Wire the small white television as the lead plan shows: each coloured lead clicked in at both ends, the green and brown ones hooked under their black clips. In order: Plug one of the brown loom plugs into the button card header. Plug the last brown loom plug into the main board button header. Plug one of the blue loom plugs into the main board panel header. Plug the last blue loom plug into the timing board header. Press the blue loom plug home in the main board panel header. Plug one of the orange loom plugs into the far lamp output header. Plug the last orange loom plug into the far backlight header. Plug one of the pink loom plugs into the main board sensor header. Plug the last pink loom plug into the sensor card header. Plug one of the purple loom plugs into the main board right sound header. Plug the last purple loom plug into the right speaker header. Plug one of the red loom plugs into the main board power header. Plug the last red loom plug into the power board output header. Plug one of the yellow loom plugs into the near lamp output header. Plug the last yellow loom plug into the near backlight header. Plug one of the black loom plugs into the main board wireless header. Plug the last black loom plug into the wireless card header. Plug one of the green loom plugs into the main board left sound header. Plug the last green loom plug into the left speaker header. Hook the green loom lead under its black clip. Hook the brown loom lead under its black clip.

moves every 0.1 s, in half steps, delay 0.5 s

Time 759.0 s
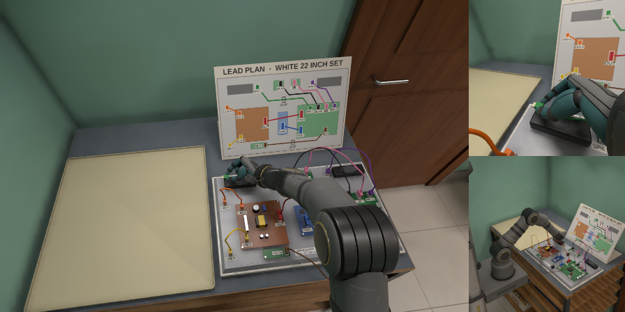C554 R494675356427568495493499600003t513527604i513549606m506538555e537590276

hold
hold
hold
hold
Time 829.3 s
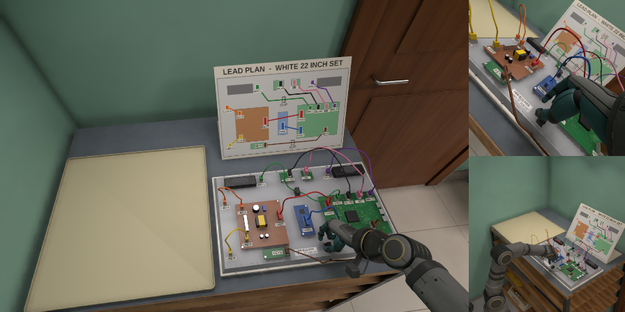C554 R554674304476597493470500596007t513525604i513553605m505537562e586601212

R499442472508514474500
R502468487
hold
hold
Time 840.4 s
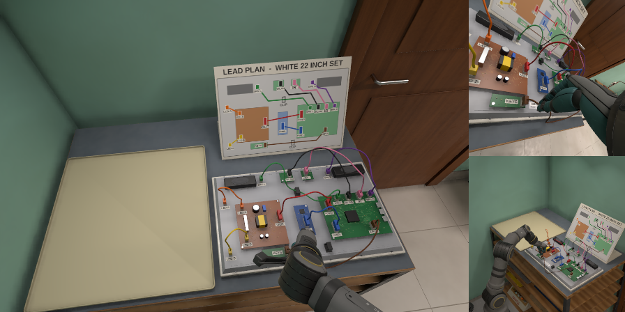C554 R535667296500600500550500586000t513535606i515544606m505538553e578603217

Rt501494498i499509499m500499506
Ri499509498
Rt501498499i500504499m500500502
Ri500501501
Rt500501501
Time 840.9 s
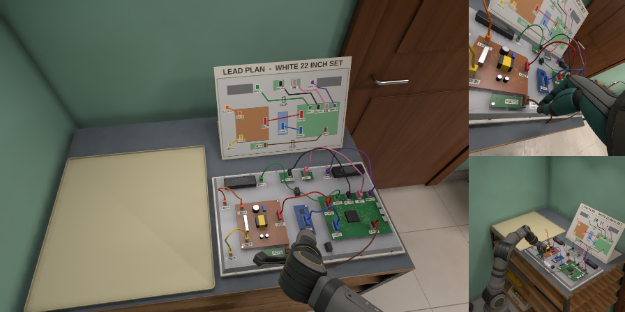C554 R535668297500600500550500586000t512530605i514545606m505537558e578603218

hold
hold
hold
hold
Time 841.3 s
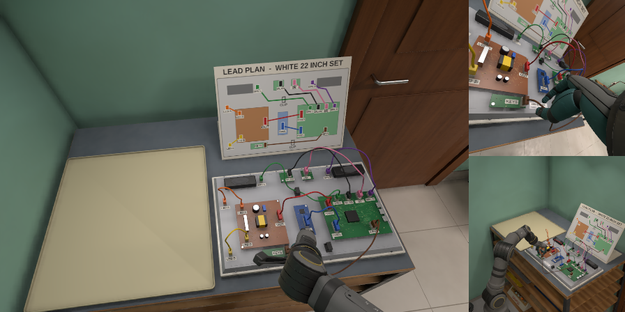C554 R535668297500600500550500586005t513527604i513552604m505536562e578603218

hold
hold
R500500500t500506500i500495500
hold
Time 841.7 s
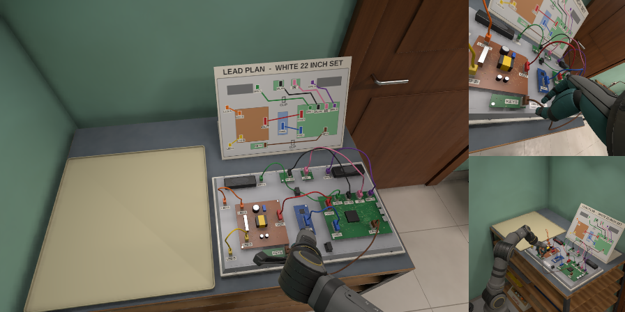C554 R535668297500600500550500586004t513528605i513551606m505536562e578603218

R501500497t500506500i501494500
Rt500506500i501494500
Rt500506500i501494499
Rt500507499i501493498
hold
Rt501512496i502489496m500500499
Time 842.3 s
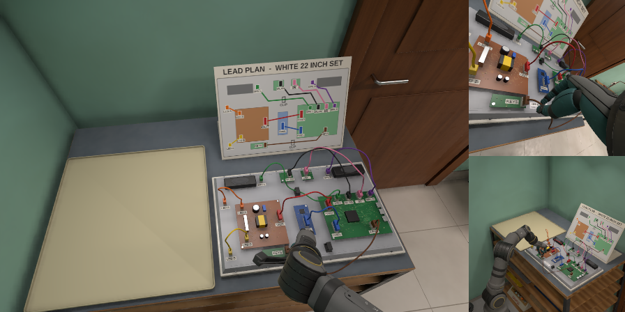C554 R535668297500600500550500586000t513532605i513548606m505536562e578603218

Rt501514495i502487495m500500497
Rt501514496
Rm500500497
R501498502m500500497
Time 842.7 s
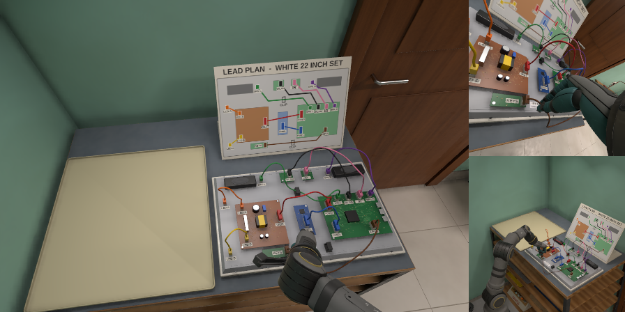C554 R535668296500600500550500586000t513534606i514545606m505536562e578603217

hold
Rm500500497
hold
Rm500500497
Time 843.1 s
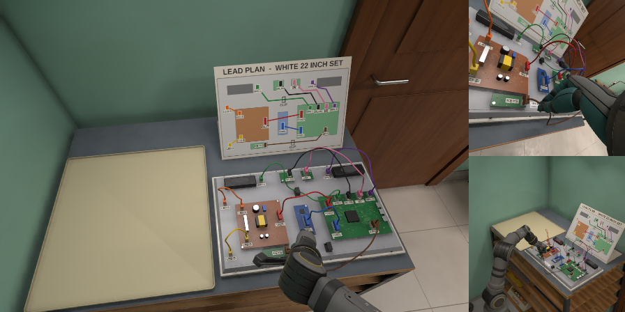C554 R535668296500600500550500586000t512535606i514543605m505537559e578603217

hold
Rm500500498
Rm500500498
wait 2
Rm500500499
hold
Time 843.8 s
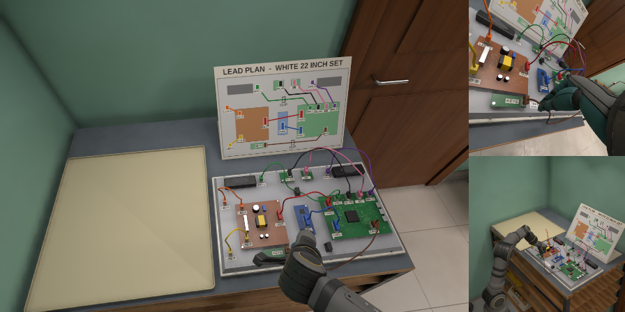C554 R535668296500600500550500586000t512536606i514543606m505537555e578603218

hold
R503500505502486499500
R505500509503470501500
R507500512504460500500
R508500514504456500500
R508500514504454500500
R508500514504454500500
R506500513504454500500
